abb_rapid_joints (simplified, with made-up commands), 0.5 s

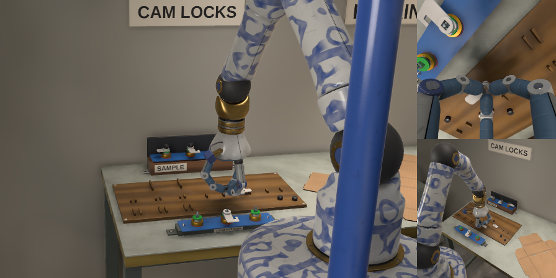R joints 4 35 -4 113 4 32 -5, 484 -51 36, 1 0 -100, 100 -9 1, 10, tips 0 -14 132, 11 6 133, -11 6 132. Torso joints 533. Base. Camera -553 733 621, 77 -54 -33, -56 -83 3
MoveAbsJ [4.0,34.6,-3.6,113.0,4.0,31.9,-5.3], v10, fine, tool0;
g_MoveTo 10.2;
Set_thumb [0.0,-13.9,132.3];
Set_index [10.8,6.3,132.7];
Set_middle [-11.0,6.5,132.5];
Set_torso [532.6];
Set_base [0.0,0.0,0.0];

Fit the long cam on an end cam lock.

MoveAbsJ [6.5,23.9,-3.8,130.9,3.7,25.2,-8.3], v200, fine, tool0;
g_MoveTo 0.0;
Set_thumb [0.0,-8.9,128.6];
Set_index [4.2,2.5,128.6];
Set_middle [-4.0,2.6,127.6];
Set_base [0.1,0.1,0.0];
